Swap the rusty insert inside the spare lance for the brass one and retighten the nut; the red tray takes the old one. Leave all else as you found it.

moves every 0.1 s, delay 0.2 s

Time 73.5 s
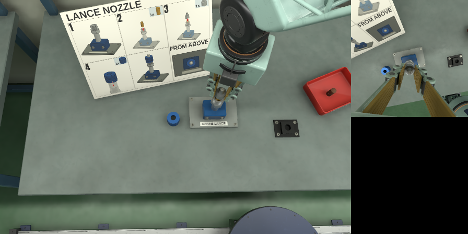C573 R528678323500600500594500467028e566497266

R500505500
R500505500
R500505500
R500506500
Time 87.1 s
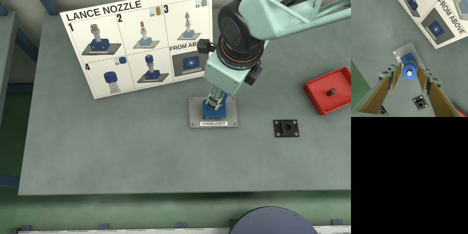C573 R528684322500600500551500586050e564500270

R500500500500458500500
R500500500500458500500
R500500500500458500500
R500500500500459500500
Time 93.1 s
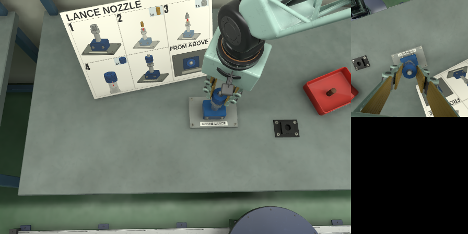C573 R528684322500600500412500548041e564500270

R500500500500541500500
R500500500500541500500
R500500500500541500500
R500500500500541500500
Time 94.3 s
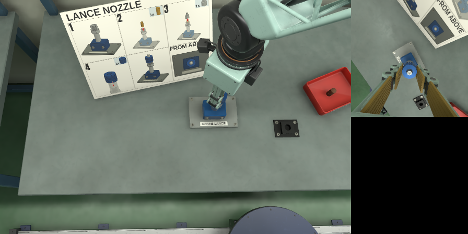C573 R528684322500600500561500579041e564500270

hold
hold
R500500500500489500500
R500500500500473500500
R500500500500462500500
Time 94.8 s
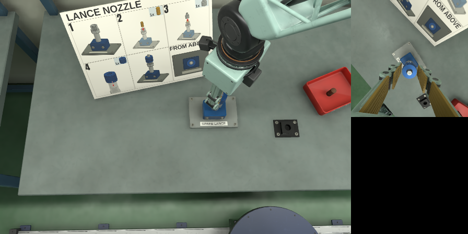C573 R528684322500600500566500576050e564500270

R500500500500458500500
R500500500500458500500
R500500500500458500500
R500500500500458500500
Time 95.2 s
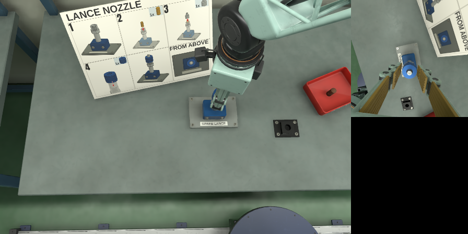C573 R528684322500600500523500597050e564500270

R500500500500459500500
R500500500500459500500
R500500500500459500500
R500500500500458500500
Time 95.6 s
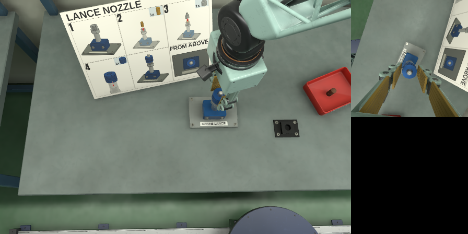C573 R528684322500600500463500593050e564500270

R500500500500458500500
R500500500500459500500
R500500500500459500500
R500500500500459500500
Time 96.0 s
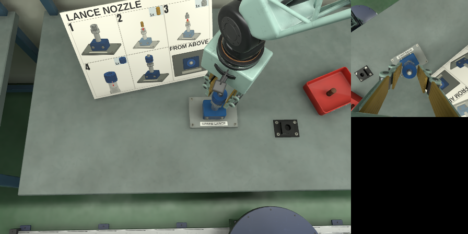C573 R528684322500600500416500554050e564500270

R500500500500458500500
R500500500500458500500
R500500500500459500500
R500500500500459500500
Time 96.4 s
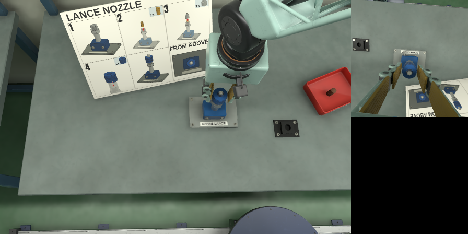C573 R528684322500600500401500489050e564500270

R500500500500459500500
R500500500500458500500
R500500500500458500500
R500500500500459500500
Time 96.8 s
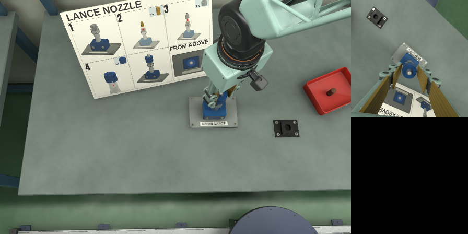C573 R528684322500600500420500440050e564500270

R500500500501459500500
R500500500501458500500
R500500500500458500500
R500500500500459500500
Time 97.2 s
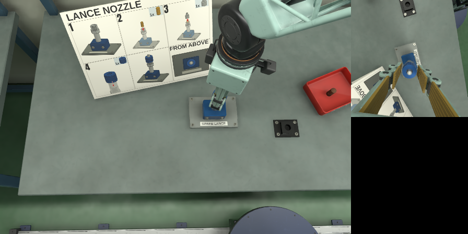C573 R528684322500600500469500405050e564500270

R500500500500459500500
R500500500500458500500
R500500500500458500500
R500500500500459500500
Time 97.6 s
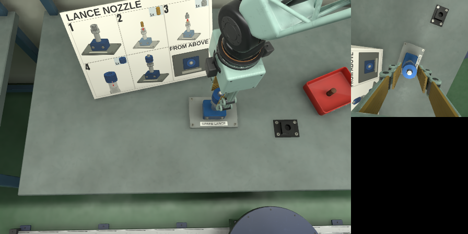C573 R528684322500600500529500404050e564500270

R500500500500459500500
R500500500500462500500
R500500500500477500500
hold
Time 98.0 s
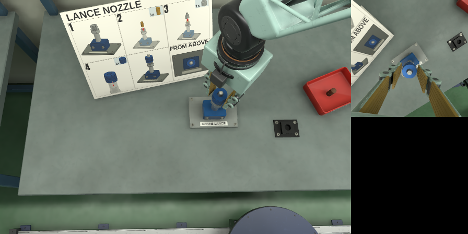C573 R528684322500600500579500439050e564500270

hold
hold
R500500500500500500480
hold
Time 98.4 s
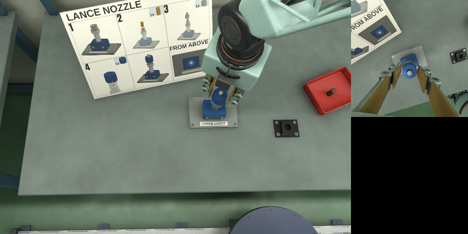C573 R528684322500600500590500456050e564500270

hold
hold
R500500500
hold
hold
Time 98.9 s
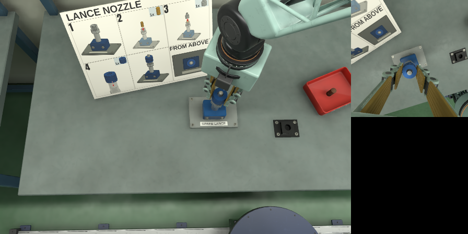C573 R528684322500600500590500456041e564500270

hold
R500500500500504500500
R500500500500519500500
R500500500500533500500
R500500500500540500500
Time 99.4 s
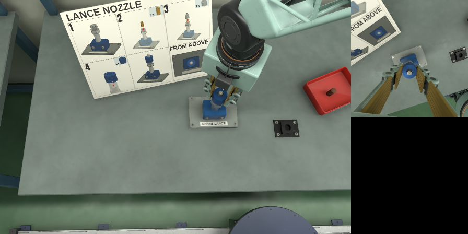C573 R528684322500600500588500452040e564500270

R500500500500541500500
R500500500500541500500
R500500500500541500500
R500500500500541500500
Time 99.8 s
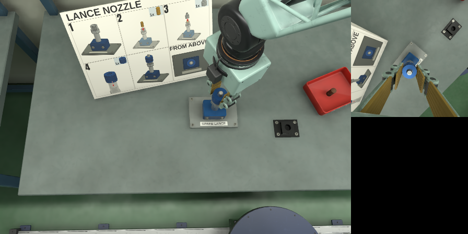C573 R528684322500600500547500412040e564500270

R500500500500541500500
R500500500500541500500
R500500500500541500500
R500500500500541500500
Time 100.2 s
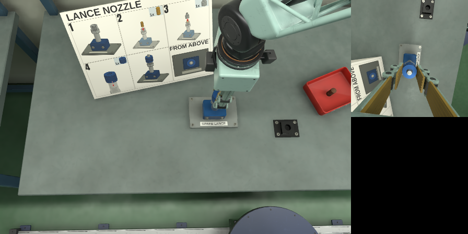C573 R528684322500600500488500401040e564500270

R500500500500541500500
R500500500500541500500
R500500500500542500500
R500500500500541500500
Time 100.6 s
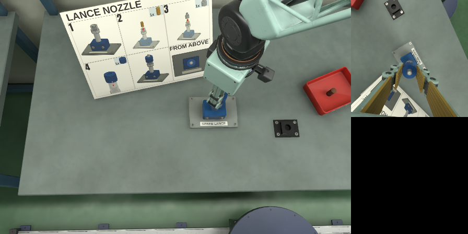C573 R528684322500600500429500430040e564500270

R500500500500541500500
R500500500500541500500
R500500500500541500500
R500500500500541500500
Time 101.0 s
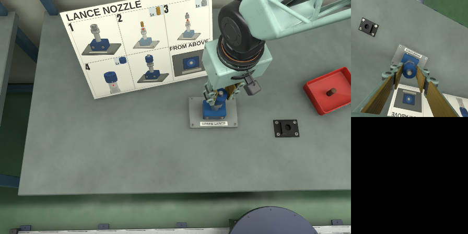C573 R528684322500600500403500476040e564500270

R500500500500541500500
R500500500500541500500
R500500500500542500500
R500500500500541500500
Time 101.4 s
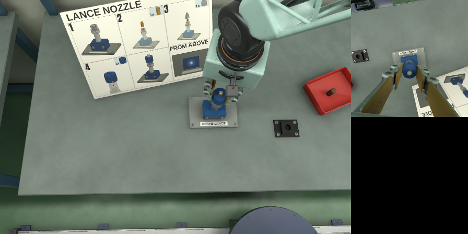C573 R528684322500600500406500535040e564500270

R500500500500541500500
R500500500500541500500
R500500500500541500500
R500500500500541500500
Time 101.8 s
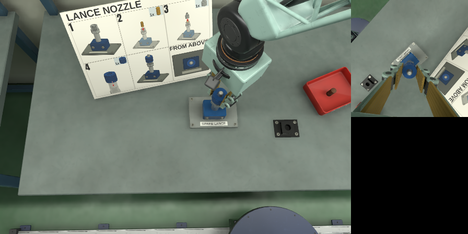C573 R528684322500600500443500582040e564500270

R500500500500541500500
R500500500500541500500
R500500500500541500500
R500500500500541500500
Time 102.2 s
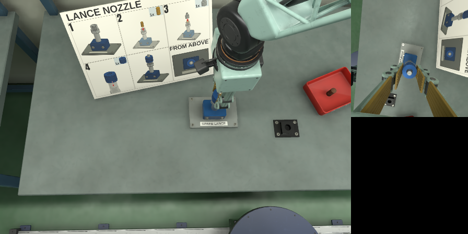C573 R528684322500600500499500600040e564500270

R500500500500541500500
R500500500500533500500
R500500500500520500510
R500500500500509500500
